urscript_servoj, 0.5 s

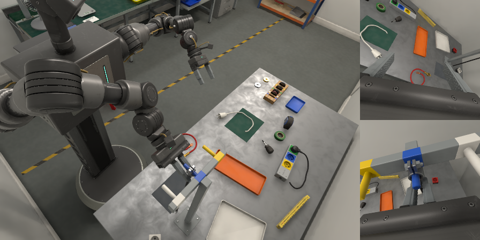R joints 134 -8 -126 106 -66 -22 28, 628 -44 442, 86 -9 -51, -11 -99 0, 12. L joints -43 65 68 142 -65 -8 -51, 394 460 339, 78 -22 -59, 1 -93 36, 110. Torso joints 819. Base. Camera 724 -302 1087, -30 51 -80, 80 60 8
servoj([2.3304, -0.1320, -2.2043, 1.8576, -1.1587, -0.3878, 0.4869]) # right
rq_move(227) # right
servoj([-0.7429, 1.1313, 1.1815, 2.4773, -1.1418, -0.1360, -0.8931]) # left
rq_move(0) # left
set_torso([0.819])
set_base([0.000, 0.000, 0.0000])

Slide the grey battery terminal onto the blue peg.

servoj([2.3307, -0.1320, -2.2039, 1.8589, -1.1592, -0.3880, 0.4882]) # right
rq_move(255) # right
set_base([0.000, 0.000, -0.0001])
